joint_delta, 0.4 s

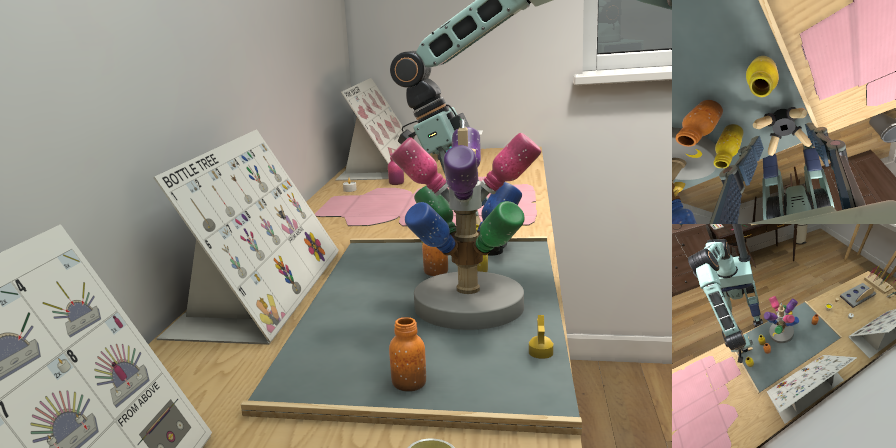R joints 6 64 20 61 -18 82 5, 562 22 107, -40 -6 -91, 14 -99 0, 75. Torso joints 413. Base. Camera 58 1218 458, 55 -79 -28, -83 -55 -8

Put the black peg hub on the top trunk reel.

R513513508554482440516500 T501
